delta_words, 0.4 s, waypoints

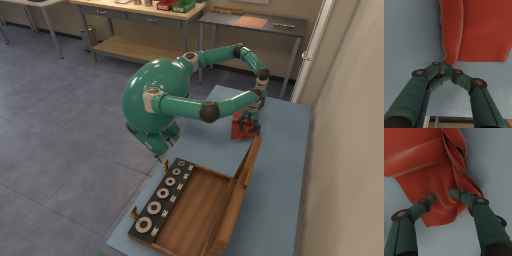R 314 903 985, 0 100 1, 91 0 -42, 44, tips 0 -32 145, 12 9 147, -12 48 147. L 403 904 1190, 0 100 0, -92 0 40, 0, tips 0 4 143, 12 -3 147, -12 2 143. Base. Camera 931, 0 67 74, 100 0 0

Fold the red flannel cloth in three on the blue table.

R right 3 up 2 near 1 open 1t500500500i500500500m500501500 L right 3 up 1 near 1t500510499i500489498m500483502 B500500500
